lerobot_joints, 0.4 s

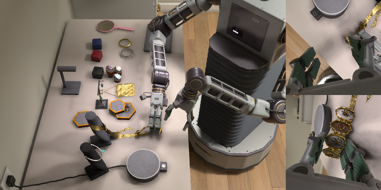R joints 42 35 -56 98 -143 34 -70, 703 -24 46, 69 56 -45, -38 -25 -89, 47. L joints 58 20 -46 93 -137 103 66, 665 78 144, 35 -4 -93, 29 -94 16, 81. Torso joints 248. Camera 1389 686 1432, -42 -49 -76, -73 68 -2
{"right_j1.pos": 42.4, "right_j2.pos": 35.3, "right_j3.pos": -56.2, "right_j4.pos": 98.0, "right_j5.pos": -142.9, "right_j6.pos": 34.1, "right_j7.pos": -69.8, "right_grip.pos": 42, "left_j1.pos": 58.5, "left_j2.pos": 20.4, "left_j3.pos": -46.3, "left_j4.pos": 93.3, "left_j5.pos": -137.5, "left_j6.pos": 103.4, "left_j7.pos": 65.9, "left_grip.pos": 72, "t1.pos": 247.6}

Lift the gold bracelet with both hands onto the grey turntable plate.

{"right_j1.pos": 43.5, "right_j2.pos": 38.7, "right_j3.pos": -62.2, "right_j4.pos": 95.9, "right_j5.pos": -133.0, "right_j6.pos": 16.2, "right_j7.pos": -81.1, "right_grip.pos": 34, "left_j1.pos": 65.9, "left_j2.pos": 15.7, "left_j3.pos": -52.8, "left_j4.pos": 79.5, "left_j5.pos": -132.8, "left_j6.pos": 102.7, "left_j7.pos": 74.6, "left_grip.pos": 70, "t1.pos": 247.7}
